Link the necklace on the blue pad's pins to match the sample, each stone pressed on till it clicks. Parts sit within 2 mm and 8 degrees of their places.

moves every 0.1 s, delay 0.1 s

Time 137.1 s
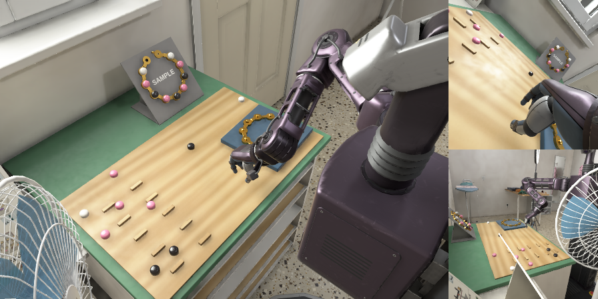C546 R511684404500600502429499570020t513517604i513562605m505537562r492533555l482533550e563612437

R462499454500481500500e449501483
R462499455500481500500
R462500455500482500500
R463500455499482500500e460500478
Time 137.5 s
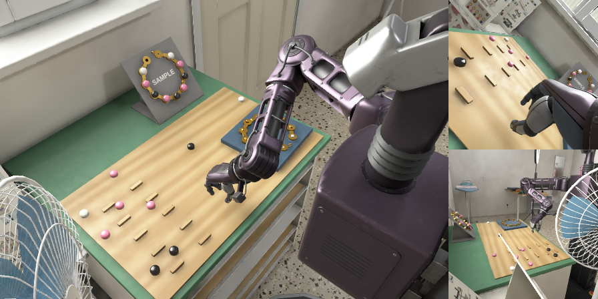C546 R494684385500600501412500547020t513517604i513562605m505537562r492533555l482533550e539613428

R464499455499482500500e462498476
R463499455499481500500e463497472
R462499455499481500500e467500472
R462500455499481501500e468500469
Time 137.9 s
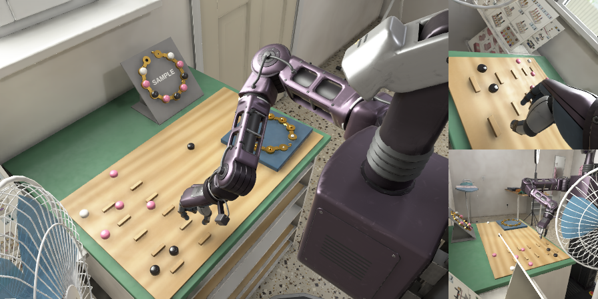C546 R480684367501600501403501524020t513517604i513562605m505537562r492533555l482533550e524612418

R464501456499482501500e471501469
R467503459500483501500e474501470
R471506464500485500500
R479509474500489500500e487513481
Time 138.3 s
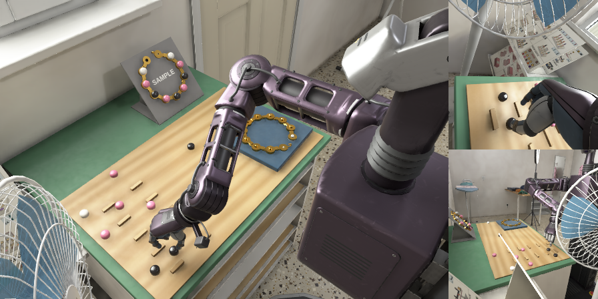C546 R466685351500600500400500500020t513517604i513562605m505537562r492533555l482533550e514612406

R486511484499493501500e495521490
R494511493e501522498
R498510498e503521500
R500507500e504516502
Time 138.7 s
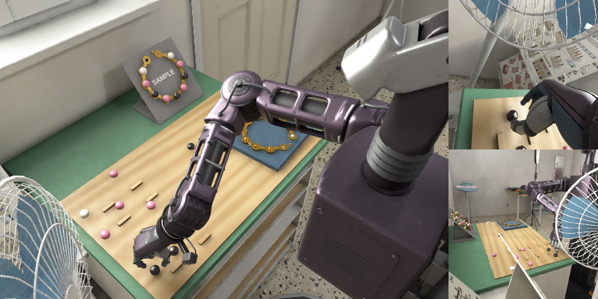C546 R461689345500600500400500491020t513517604i513562605m505537562r492533555l482533550e512618403

R500505500e504513502
Re502507501
hold
hold
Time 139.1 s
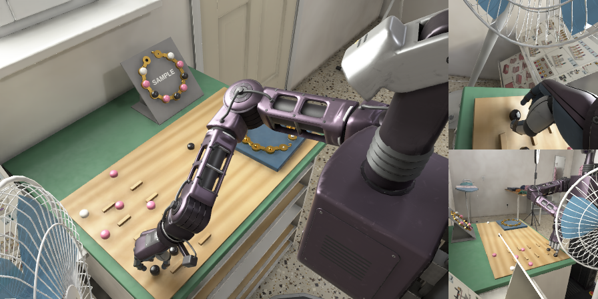C546 R461691345500600500400500491020t513517604i513562605m505537562r492533555l482533550e514623404

hold
R500503502
R499507503501500499500i500499500
R499511503t500505499i500495499l500500499
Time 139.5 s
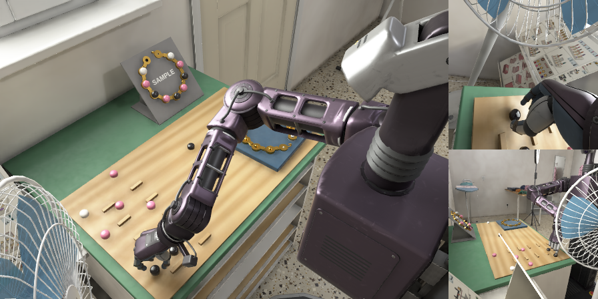C546 R461692346500600500400500491020t513517604i513562605m505537562r492533555l482533550e514624404

R500511500t500504500i500495500l500500501
R501508499t500504500l500500501
R501504499i500497501
Rt500503500i500495500
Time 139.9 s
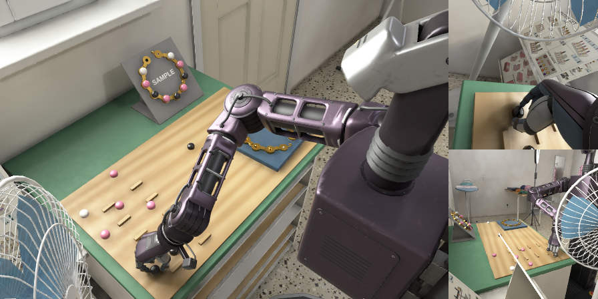C546 R461695346501600500400501491014t513521604i513557605m505537562r492533555l482533550e514626403

Ri500494500
Rt500503500i500493499
R500501500500501500500t500501500i500496499l500500499
Rt500505499i501492498
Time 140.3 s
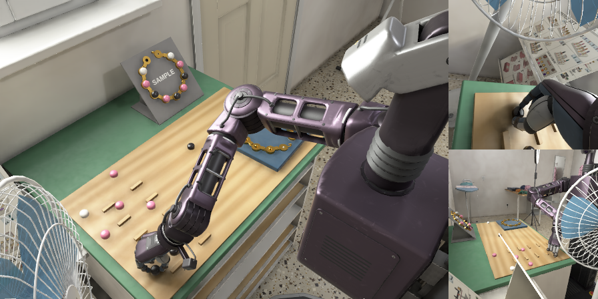C546 R460695346500600500400500492011t513522604i513555606m505537562r492533555l482533550e514626403

Rt501510497i502489496m500500497r500500498l500500498
R501497499t501512497i502487496l501500498
R501491499r500500497
R501481501t501512497m500500497l501500498
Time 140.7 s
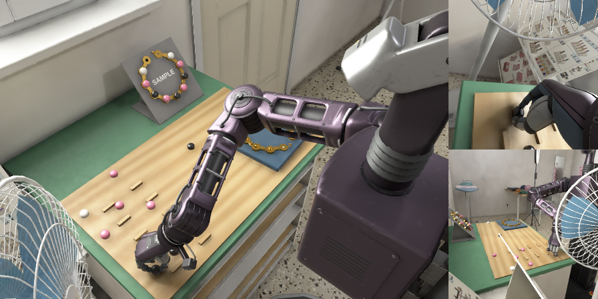C546 R461695346501600500400501492009t513523604i513553605m505537559r492533553l482533548e514626403

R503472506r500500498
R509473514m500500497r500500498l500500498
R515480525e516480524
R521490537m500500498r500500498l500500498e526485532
